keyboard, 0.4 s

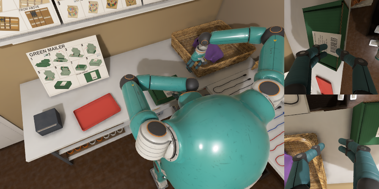R 355 805 761, -1 100 0, -92 0 -38, 36, tips 0 -27 146, 12 26 147, -12 26 147. L 204 834 590, -19 87 45, 32 49 -81, 21, tips 0 20 145, 12 -19 146, -12 -19 146. Base. Camera 936, 1 83 56, 100 -2 0

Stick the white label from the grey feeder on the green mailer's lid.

R> x1 L> f27 i5 j2
